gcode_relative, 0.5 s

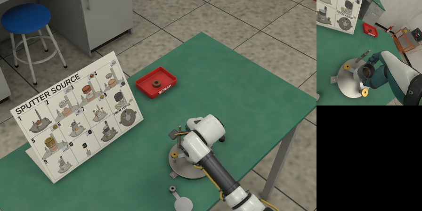R 536 -441 109, 0 0 -100, 83 -57 0, 49, tips 15 15 124, 24 79 126, 6 80 125, -10 43 56, -22 42 51. Base. Camera 35 178 1166, 50 -45 -74, -68 -73 -1

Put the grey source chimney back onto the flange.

G91 G1 X-0.3 Y-0.3 Z-0.1 A0.0 B0.0 C0.0 S60.6
M100 (thumb) -1.5 -25.4 3.1
M100 (index) 1.4 16.3 1.0
M100 (middle) 0.0 16.4 2.0
